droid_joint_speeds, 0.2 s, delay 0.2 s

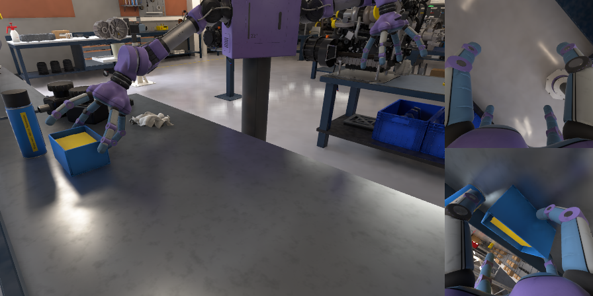R joints 11 58 89 50 -95 0, 586 -765 981, 31 -59 -75, 89 46 0, 195, tips 0 -110 179, 63 0 179, 0 110 179, -109 0 179. L joints 7 101 133 -122 95 -45, 461 412 1131, 30 11 -95, 49 -87 5, 195, tips 0 110 179, 110 0 179, 0 -110 179, -110 0 179. Camera 1434 -569 1308, -87 23 -43, 26 97 -1

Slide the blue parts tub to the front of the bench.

[0.00, 0.00, 0.00, 0.00, 0.00, 0.00, 0.02, 0.000, 0.024, 0.000, 0.000, 0.000, 0.000, 0.000, -0.047, 0.012, 0.000, 0.000, 0.000, 0.00, 0.00, 0.00, 0.00, 0.00, 0.00, 0.00, 0.000, 0.000, 0.000, 0.000, 0.000, 0.000, 0.000, 0.000, 0.000, 0.000, 0.000, 0.000]
